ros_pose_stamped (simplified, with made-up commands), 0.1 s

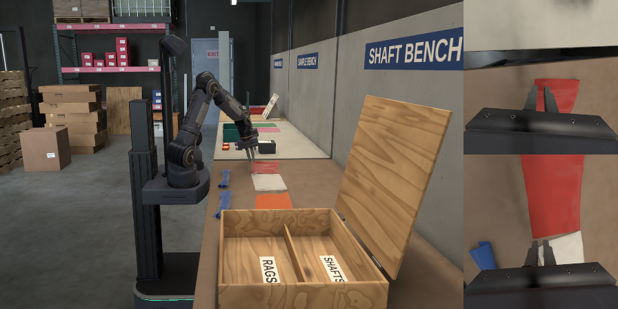R 410 94 882, 23 2 -97, 96 -15 22, 10. L 433 345 883, 26 3 -96, 96 -13 26, 13. Base. Camera 296 -1852 1374, 0 97 -23, 100 0 -1
right_pose: {position: {x: 0.4101, y: 0.0942, z: 0.8817}, orientation: {x: 0.751, y: 0.650, z: 0.095, w: 0.067}}
right_gripper: {position: 0.0097}
left_pose: {position: {x: 0.4331, y: 0.3446, z: 0.8833}, orientation: {x: 0.743, y: 0.656, z: 0.109, w: 0.078}}
left_gripper: {position: 0.0129}
base: {forward: 0.0000, left: 0.0000, turn_left: 0.000}

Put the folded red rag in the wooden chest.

right_pose: {position: {x: 0.4120, y: 0.0916, z: 0.8812}, orientation: {x: 0.754, y: 0.647, z: 0.088, w: 0.064}}
right_gripper: {position: 0.0099}
left_pose: {position: {x: 0.4360, y: 0.3439, z: 0.8832}, orientation: {x: 0.743, y: 0.656, z: 0.107, w: 0.076}}
